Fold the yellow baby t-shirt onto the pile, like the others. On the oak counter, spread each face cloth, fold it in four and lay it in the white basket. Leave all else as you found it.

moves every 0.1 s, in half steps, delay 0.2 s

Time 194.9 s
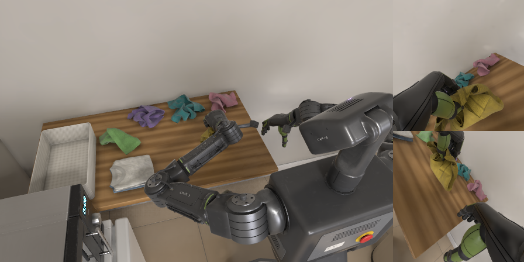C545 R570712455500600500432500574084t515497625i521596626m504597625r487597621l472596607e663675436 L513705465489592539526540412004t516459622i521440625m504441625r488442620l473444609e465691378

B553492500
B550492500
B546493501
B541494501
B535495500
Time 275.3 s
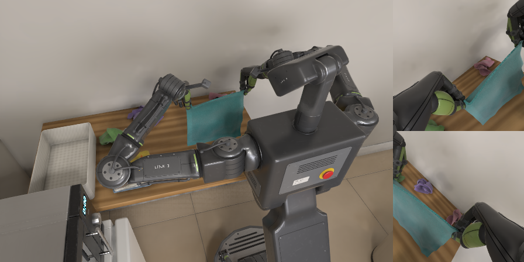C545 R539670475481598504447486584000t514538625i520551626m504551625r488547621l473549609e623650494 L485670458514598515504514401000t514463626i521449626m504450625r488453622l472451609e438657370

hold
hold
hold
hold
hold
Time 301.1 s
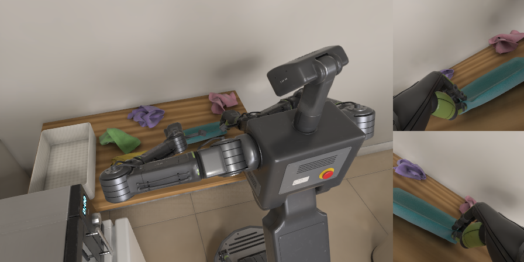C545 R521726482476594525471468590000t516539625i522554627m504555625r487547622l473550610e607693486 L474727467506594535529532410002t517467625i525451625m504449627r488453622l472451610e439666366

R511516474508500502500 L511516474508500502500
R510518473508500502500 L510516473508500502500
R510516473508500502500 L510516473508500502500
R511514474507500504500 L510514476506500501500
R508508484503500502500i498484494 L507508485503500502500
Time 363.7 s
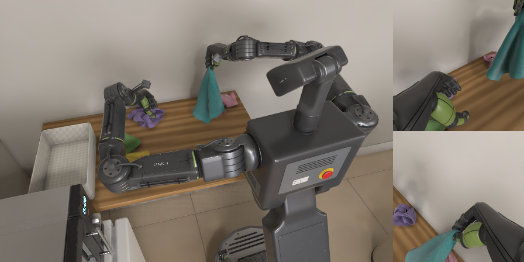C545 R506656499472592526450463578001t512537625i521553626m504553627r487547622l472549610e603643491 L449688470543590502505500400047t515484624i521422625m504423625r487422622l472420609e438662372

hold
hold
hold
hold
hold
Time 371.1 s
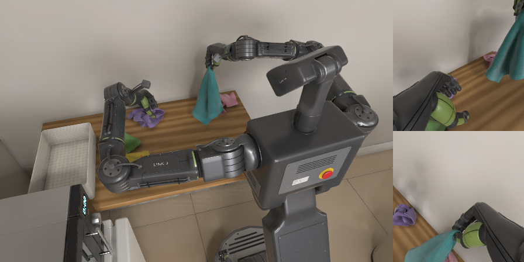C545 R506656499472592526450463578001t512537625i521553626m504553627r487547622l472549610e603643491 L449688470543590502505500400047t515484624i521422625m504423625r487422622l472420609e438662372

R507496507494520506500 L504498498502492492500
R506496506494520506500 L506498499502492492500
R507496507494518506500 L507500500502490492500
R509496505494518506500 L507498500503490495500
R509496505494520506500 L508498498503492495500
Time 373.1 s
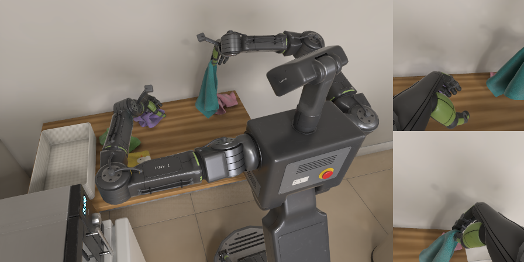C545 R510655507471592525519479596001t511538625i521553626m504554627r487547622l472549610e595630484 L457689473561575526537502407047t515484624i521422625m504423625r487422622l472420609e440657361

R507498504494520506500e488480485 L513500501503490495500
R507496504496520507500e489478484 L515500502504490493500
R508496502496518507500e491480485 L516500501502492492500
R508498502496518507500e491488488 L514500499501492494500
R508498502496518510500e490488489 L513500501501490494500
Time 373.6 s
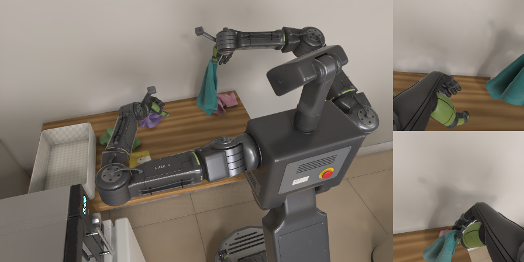C545 R511655509470592526537486592001t511538625i521553626m504554628r487547622l472549610e593625481 L460690474563570533545502411047t515484624i521422625m504423625r487422622l472420609e441656359

R506498501496518510500e494484487 L515500502502490492500
R507496504496518510500 L517500503502492492500
R507496504496516510500 L515502502501492494500
R506498501496516510500 L515502502503490495500
R506500501496518510500 L517502503506490494500
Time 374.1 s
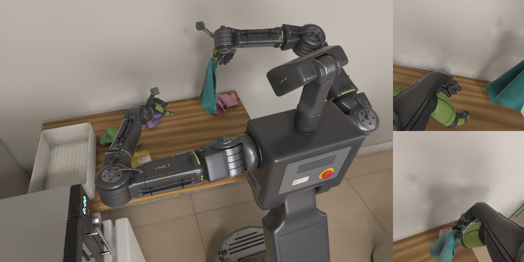C545 R512655510467590528553493585001t510538625i521553626m504554628r487547622l472549610e591621478 L463690475565565540553500415047t515484624i521422625m504423625r487422622l472420609e441655358

R506498501496518510500 L518500502506492494500
R506498501496518510500 L517500503505492496500
R509498501496518510500 L518502504505490496500
R508498502496518510500 L522502506506490494500
R506498501496518510500 L522502506506490494500
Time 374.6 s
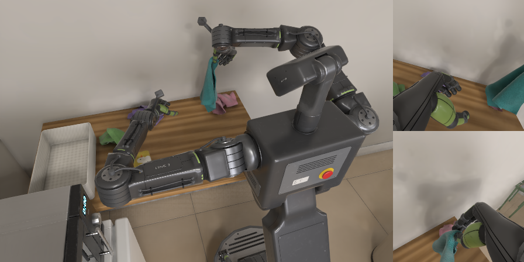C545 R513655511464588530567502575001t510538625i521552626m504554628r487547622l472549610e589623478 L467691476564560548560501420047t515484624i521422625m504423625r487422622l472420609e441655357

R506498501496518510500e490498494 L524502507506490494500
R506498501498518508500e490492489 L524502507504490493500
R506498501499518509500e491488488 L523502509504492493500
R506498501498518511500 L523504509505492496500
R506496501496516510500 L525502508505490496500
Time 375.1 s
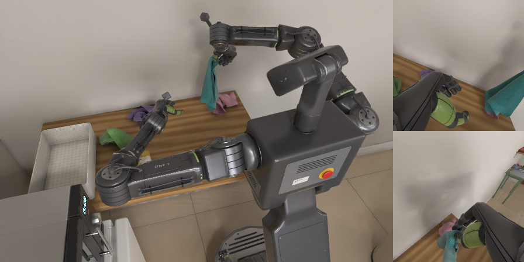C545 R514655512462586534578510562000t510538625i521552626m504554628r487547622l472549610e588622477 L472692479563553557567500426047t515484624i521422625m504423625r487422622l472420609e441656359

R506498501496516510500 L524502510506490494500
R507498500496518510500 L524502510506490494500
R507498500496518510500 L524502510506490494500
R506498499496518510500 L525504508506492494500
R506498499496518510500 L525504508506492494500
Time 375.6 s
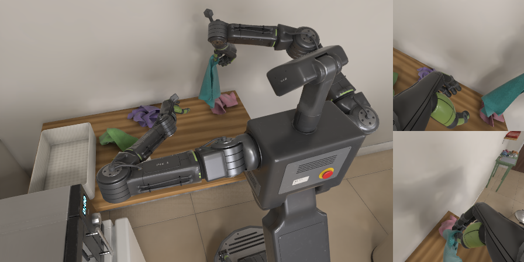C545 R515655513461584538585518549000t509538625i521552626m504554628r487547622l472549610e586622476 L477693482560548564572501431047t515484624i521422625m504423625r487422622l472420609e439660364

R507498500496516510500 L524502510505492496500
R506498501499510506500 L516500505502494497500
R504498500
hold
hold
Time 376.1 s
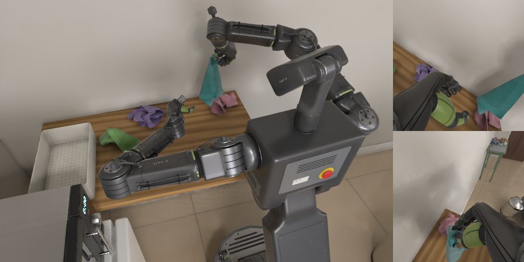C545 R515655514460582541590526535000t509538625i521552626m504554628r487547622l472549610e585624476 L483694484558542570577499437047t515484624i521422625m504423625r487422622l472420609e438664369

hold
hold
hold
hold
hold
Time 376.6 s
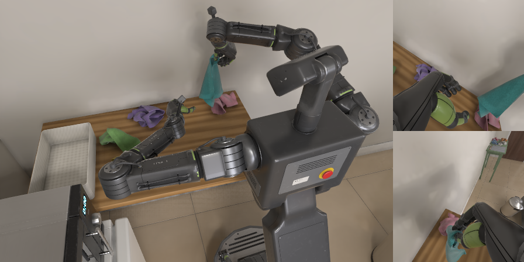C545 R515655513460582541590526535000t509538625i521552626m504554628r487547622l472549610e585624476 L483694484558542570577499437047t515484624i521422625m504423625r487422622l472420609e438664369

hold
hold
hold
hold
hold
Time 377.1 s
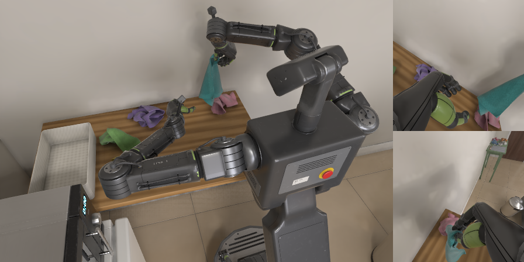C545 R515655514460582541590526535000t509538625i521552626m504554628r487547622l472549610e585624476 L483694484558542570577499436047t515484624i521422625m504423625r487422622l472420609e438664369

hold
hold
hold
hold
hold
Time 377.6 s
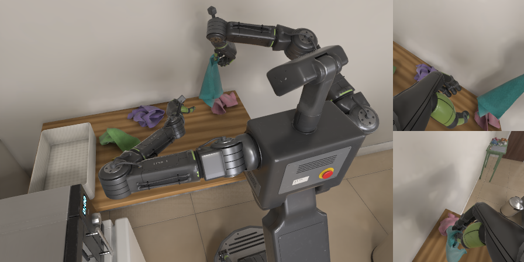C545 R515655514460582541590526535000t509538625i521552626m504554628r487547622l472549610e585624476 L483694484558542570577499436047t515484624i521422625m504423625r487422622l472420609e438664369

hold
hold
hold
hold
hold
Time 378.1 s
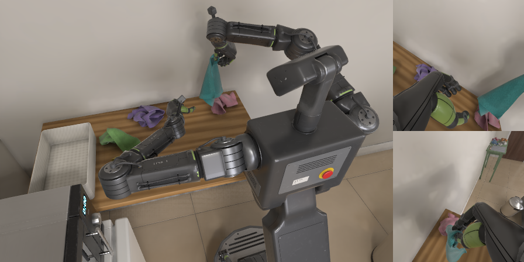C545 R515655514460582541590526535000t509538625i521552626m504554628r487547622l472549610e585624476 L483694484558542570577499437047t515484624i521422625m504423625r487422622l472420609e438664369

hold
hold
hold
hold
hold
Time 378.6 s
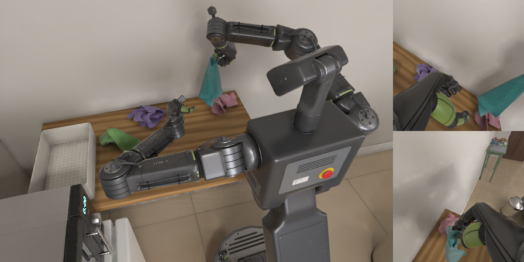C545 R515655514460582541590526535000t509538625i521552626m504554628r487547622l472549610e585624476 L483694484558542570577499437047t515484624i521422625m504423625r487422622l472420609e438664369

hold
hold
hold
hold
hold
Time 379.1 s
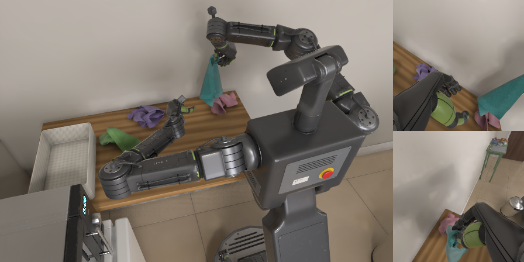C545 R515655514460582541590526535000t509538625i521552626m504554628r487547622l472549610e585624476 L483694484558542570577499436047t515484624i521422625m504423625r487422622l472420609e438664369

hold
hold
hold
hold
hold
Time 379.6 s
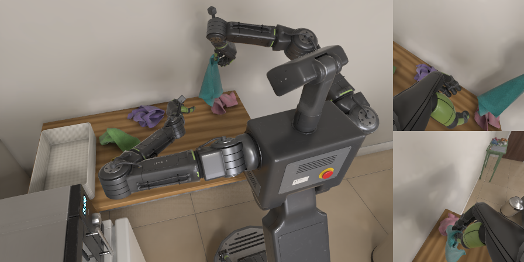C545 R515655514460582541590526535000t509538625i521552626m504554628r487547622l472549610e585624476 L483694484558542570577499436047t515484624i521422625m504423625r487422622l472420609e438664369

hold
hold
hold
hold
hold
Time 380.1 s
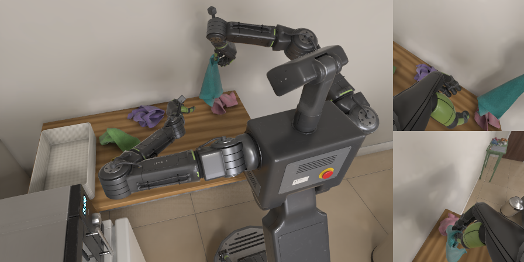C545 R515655514460582541590526535000t509538625i521552626m504554628r487547622l472549610e585624476 L483694484558542570577499436047t515484624i521422625m504423625r487422622l472420609e438664369

hold
hold
hold
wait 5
L514496504502496501500t500495500i500505500m500504500r500504500l500504500
L525496508503490499500
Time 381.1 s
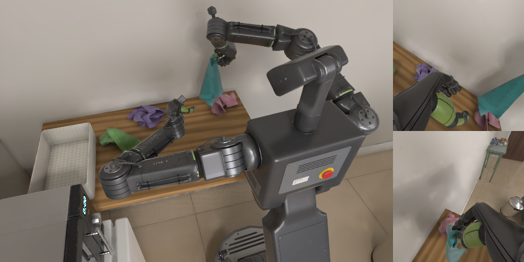C545 R515655514460582541590526535000t509538625i521552626m504554628r487547622l472549610e585624476 L483694484558542570577499436047t515484624i521422625m504423625r487422622l472420609e438664369

L530496509503488499500t500499500i500501500m500501500l500504500
L530494509503488499500t500495499i500501500m500501500
L528496508501488498500t500501500i500499500m500499500
L528496508501490498500t500494500i500504500m500502500
L528496508503490499500t501488498i500507499m500504499
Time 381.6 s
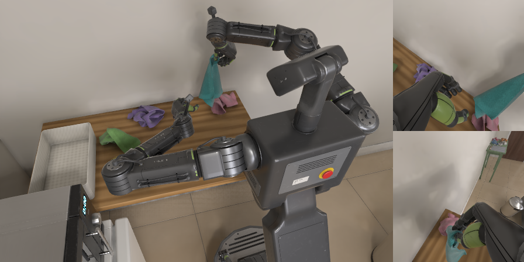C545 R515655514460582541590526535000t509538625i521552626m504554628r487547622l472549610e585624476 L487694486553541574581500442040t515481624i521425625m504425625r487426622l472424609e438670376

L529496506503488499500t501484497i500509499m500505499
L529496506503488499500t499505501i500498501m500500501
L529496506503488499500t499511502m500498501
L531498507501488498500
L531498507501488498500i500498500m500499500
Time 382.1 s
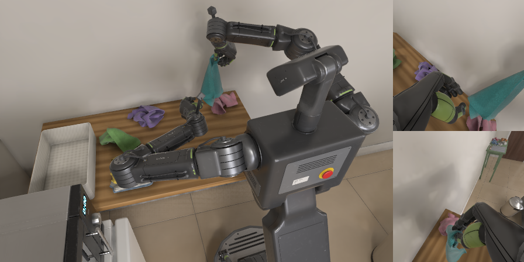C545 R515655514460582541590526535000t509538625i521552626m504554628r487547622l472549610e585624476 L494693489544539581588500452022t516468623i521432625m504429625r487426622l472424609e440678388

L531498507503486499500e519530556
L532498505506484499500e527534559
L532496505506482499500e539550559
L532496505506482499500e549562554
Re496494495 L532498505506482499500e555564548
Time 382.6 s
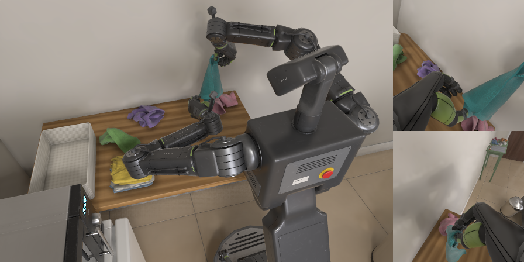C545 R515655514460582541590526535000t509538625i521552626m504554628r487547622l472549610e585624476 L502693492534536587593500464037t515479624i521427626m504427625r487426622l472424609e445688404

L529500506506482499500e558558543
L525500506504484500500e548544532
L519500507503490499500e539532521
L516500512e528522512
L511504516e522518506
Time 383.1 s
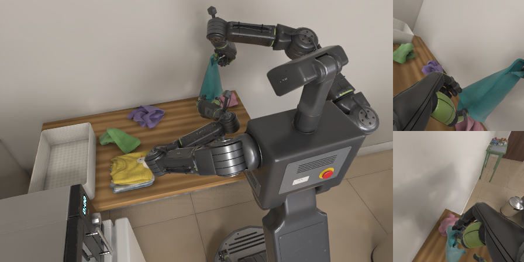C545 R515655514460582541590526535000t509538625i521552626m504554628r487547622l472549610e585623475 L509693494519532593598500480037t515479624i521427626m504427625r487426622l472424609e460704417

L508504521e520520503
L505506526e522524499
L504510528e524526496
L502510527e522522495
L501504517e514514497
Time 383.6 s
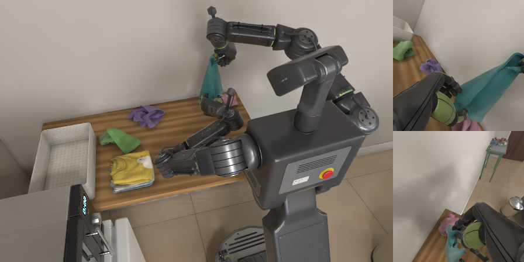C545 R515655514460582541590526535000t509538625i521552626m504554628r487547622l472549610e585623475 L511694499518531593598500482037t515479624i521427626m504427625r487426622l472424609e466710418

Le506504499
hold
hold
hold
hold
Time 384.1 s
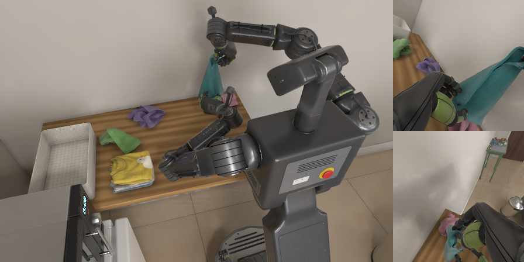C545 R515655514460582541590526535000t509538625i521552626m504554628r487547622l472549610e585623475 L511696504518531593598500482037t515479624i521427626m504427625r487426622l472424609e470713417

hold
hold
hold
hold
hold
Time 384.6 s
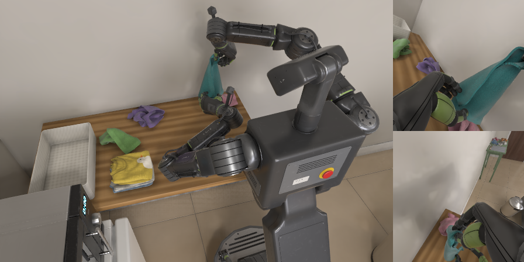C545 R515655514460582541590526535000t509538625i521552626m504554628r487547622l472549610e585623475 L511696504518531593598500482037t515479624i521427626m504427625r487426622l472424609e470713417

hold
hold
hold
hold
hold
hold
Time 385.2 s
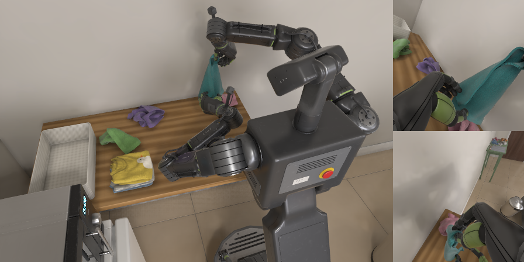C545 R515655514460582541590526535000t509538625i521552626m504554628r487547622l472549610e585623475 L511696504518531593598500482037t515479624i521427626m504427625r487426622l472424609e470713417

hold
L503500502502492501500t500498500i500502500m500501500r500507500l500507500
L504500505503486499500t501491498i500505499m500502499e531518510
L506500506503486499500t500496500i500503500m500501500
L506500506503486499500t501491498i500505499m500503499r500502500e536520510
L504500505503484502500t500501500i500501500m500501500r500502500l501501500e539522510
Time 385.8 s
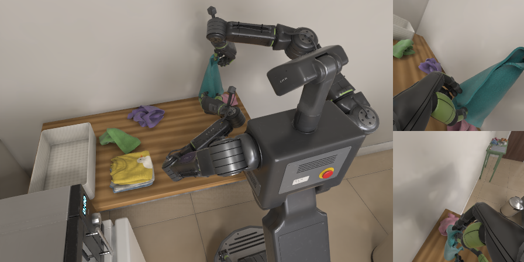C545 R515655513460582541590526535000t509538625i521552626m504554628r487547622l472549610e585623475 L510696504513530595599500487033t515476624i521429625m504428625r487431622l472430609e473715419

L504500505503484502500t500496500i500503500m500502500r500502500l501502500
L504500505503486499500t500496500i500503500e537516509
L504500505503486499500t499505501i500498500m500500501r500495500l500495500
L505502503503486499500e537514509
L504500505503486499500l500496500
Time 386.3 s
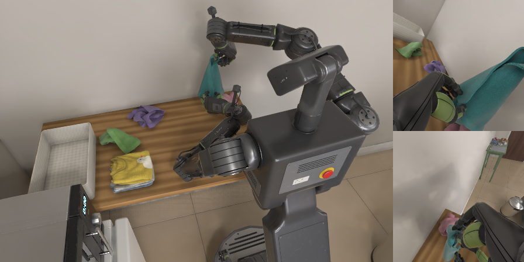C545 R515655514460582541590526535000t509538625i521552626m504554628r487547622l472549610e585623475 L511697506498527596600500502021t516469623i521434625m504431625r487435622l473433609e483720421

Le523506505
hold
hold
hold
hold
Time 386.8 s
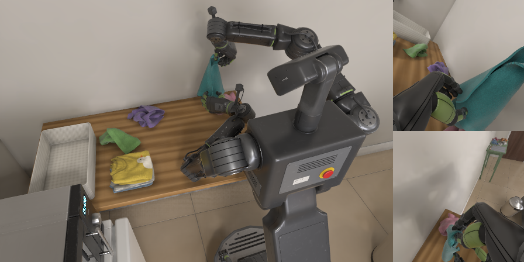C545 R515655514460582541590526535000t509538625i521552626m504554628r487547622l472549610e585623475 L511697507491526596600499510031t515477624i521431625m504430626r487429622l473428609e489722423

hold
hold
hold
hold
hold
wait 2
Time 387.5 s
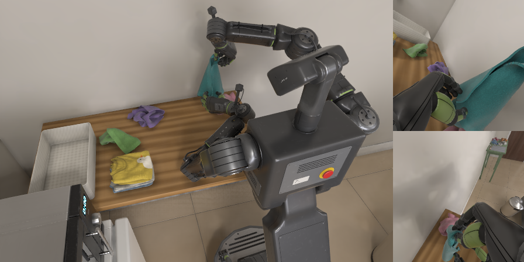C545 R515655514460582541590526535000t509538625i521552626m504554628r487547622l472549610e585623475 L511697507491526596600499509031t515477624i521431625m504430626r487429622l473428609e489722423

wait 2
L504498500500492500500
L506498501500484500500
L509498501500482500500
L507498500500484500500e537504513
L507496500502484501500
L507498500501482503500e540504511
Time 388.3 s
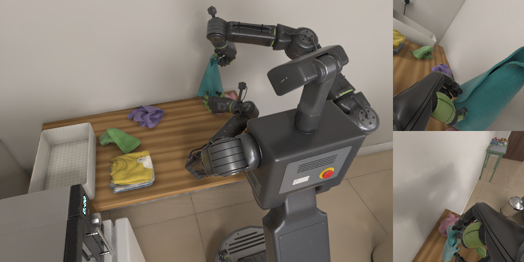C545 R515655514460582541590526535000t509538625i521552626m504554628r487547622l472549610e585623475 L511697508481526595598499520031t515477624i521431625m504430626r487429622l473428609e494722426

L506498501499482502500
L504500500500484500500e537502509
L504498500
L504498498500498500500
hold
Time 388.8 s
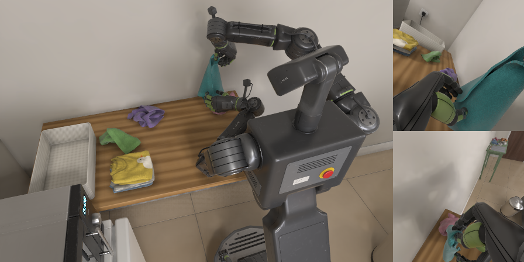C545 R515655514460582541590526535000t509538625i521552626m504554628r487547622l472549610e585623475 L512697508467526591594500535031t515477624i521431625m504430626r487429622l473428609e504723428

hold
hold
hold
hold
hold
hold
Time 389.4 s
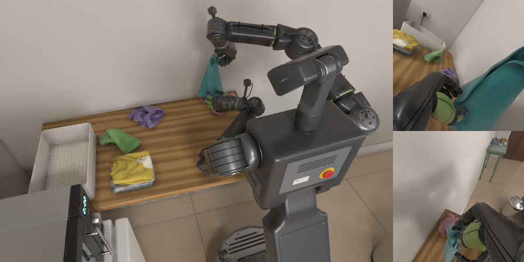C545 R515655514460582541590526535000t509538625i521552626m504554628r487547622l472549610e585623475 L512697508466526591594500535031t515477624i521431625m504430626r487429622l473428609e505723429

hold
hold
hold
hold
hold
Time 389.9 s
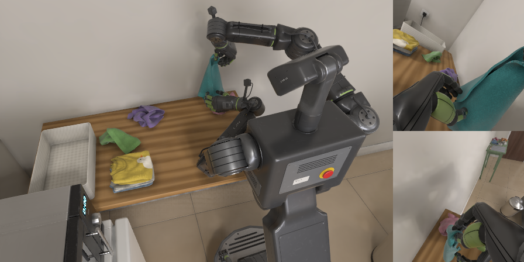C545 R515655514460582541590526535000t509538625i521552626m504554628r487547622l472549610e585623475 L512697508466526591594500535031t515477624i521431625m504430626r487429622l473428609e505723429

hold
hold
L500498500t500497500i500501500m500503499r500503500l500502500e507504497
L497498501t500495500i500504500m500506499r500506500l500505500e511506493
L496498500t500495500e511508490
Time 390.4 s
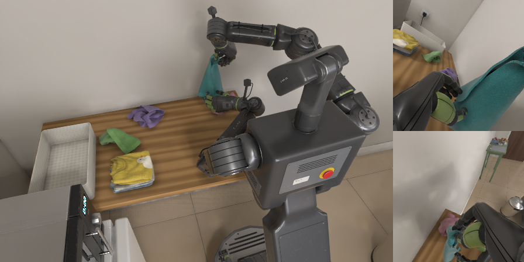C545 R515655514460582541590526535000t509538625i521552626m504554628r487547622l472549610e585623475 L512697508466526591594500535031t515476624i521431625m504430626r487429622l473428609e505723429

L495498497t500495500i500504500m500504500r500506500l500505500e510506492
L495498497t500496500i500504500m500504500r500506500l500505500
L495498497t500496500i500504500m500504500r500506500l500505500
L496500495t500496500i500504500m500504500r500506500l500506500
L494500494t500496500i500504500m500504500r500506500l500506500
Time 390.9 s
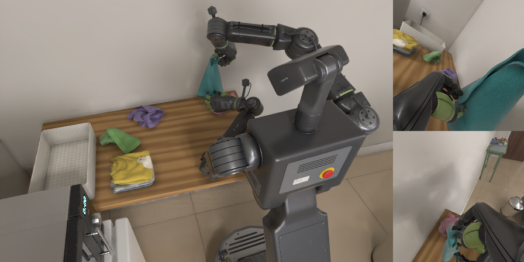C545 R515655514460582541590526535000t509538625i521552626m504554628r487547622l472549610e585623475 L510697508466526591594500535017t515469624i521437625m504438625r487439622l472436609e507725426

L491500495t500496500i500504500m500504500r500506500l500506500
Lt500496500i500504500m500504500r500506499l500506500
Lt500496500i500505500m500504500r500506499l500506500
Lt500495500i500505500m500504500r500506500l500506500
Lt500495500i500505500m500505500l500505500
